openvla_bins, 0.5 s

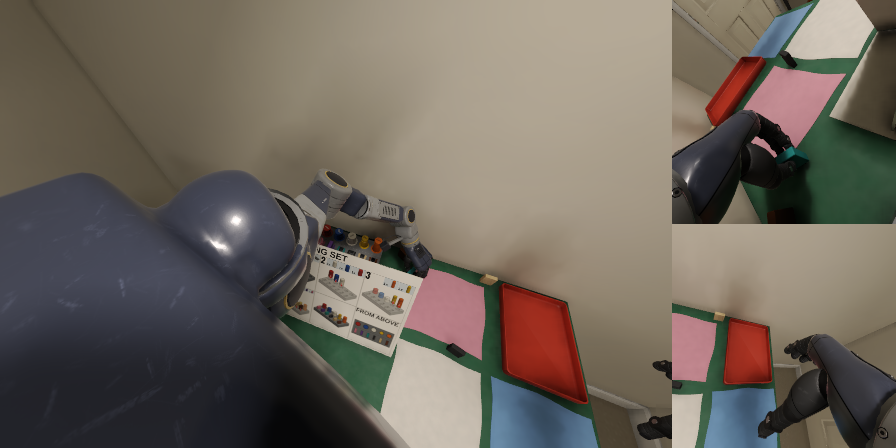R 485 261 335, 0 61 79, 79 -49 38, 96, tips 15 -12 123, 21 106 124, 4 106 125, -13 107 122, -28 104 102. L 276 176 821, 2 60 80, -65 -60 47, 9, tips 15 -34 124, 24 -58 126, 6 -58 125, -10 -42 56, -22 -42 51. Base. Head 52 52. Camera 802, 0 -61 -79

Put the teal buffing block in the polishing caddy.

128 128 128 128 128 128 255 128 128 128 128 128 128 128 128 128 128 128 128 128 128 128 127 117 113 128 128 128 0 128 128 128 128 128 128 128 128 128 128 128 128 128 128 128 128 128 128 128 128
